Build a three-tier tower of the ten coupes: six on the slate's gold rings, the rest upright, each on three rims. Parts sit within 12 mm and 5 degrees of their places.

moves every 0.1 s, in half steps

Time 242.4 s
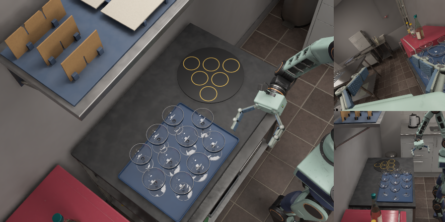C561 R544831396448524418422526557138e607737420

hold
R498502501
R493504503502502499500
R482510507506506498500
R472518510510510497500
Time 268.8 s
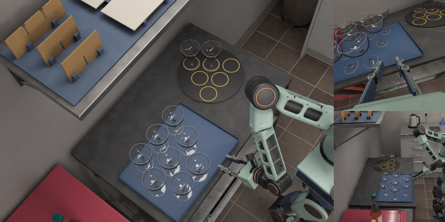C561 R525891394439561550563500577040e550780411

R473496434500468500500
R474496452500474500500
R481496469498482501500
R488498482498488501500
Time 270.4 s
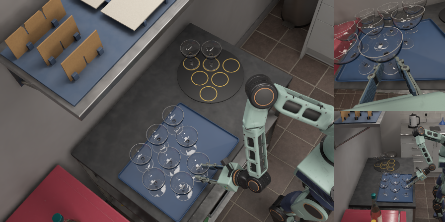C561 R500896390429561536545500589040e550781414

R474508513
R486506508
R493502503
hold
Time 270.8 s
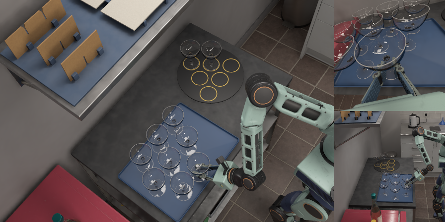C561 R497897391430561536546500589019e550782416

hold
R502500499500498500488
hold
hold
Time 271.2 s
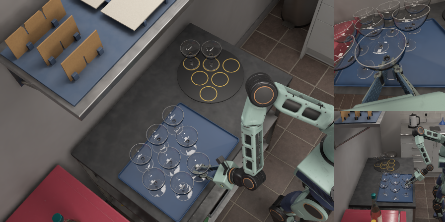C561 R497897391429561535545500589013e550782416

hold
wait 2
R500500500500500500497
R500500500500500500504
hold
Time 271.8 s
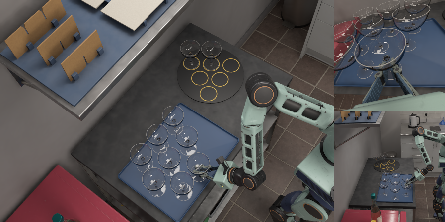C561 R497897391429561535545500589009e550782416

hold
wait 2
R500488500500502500500
R503472500500504500500
R517452505501510502500
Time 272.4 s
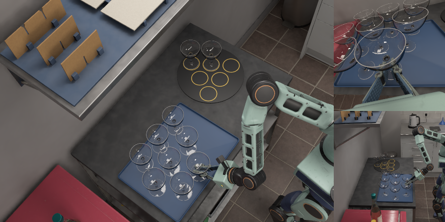C561 R497896391430561536546500589008e551779416

R534442514501518502500
R558450531502526499500
R574464551500530500500
R573478575501528502500
